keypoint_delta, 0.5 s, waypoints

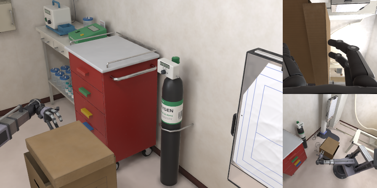R -482 1017 1600, 72 4 -70, 3 -100 -2, 89, tips 18 -102 129, 18 3 143, -18 3 143, -18 -102 130. Camera 1742, 0 46 89, 100 0 0

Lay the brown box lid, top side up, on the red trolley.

R493499426501495499501504499t500500500i500500500m500500500r500500500
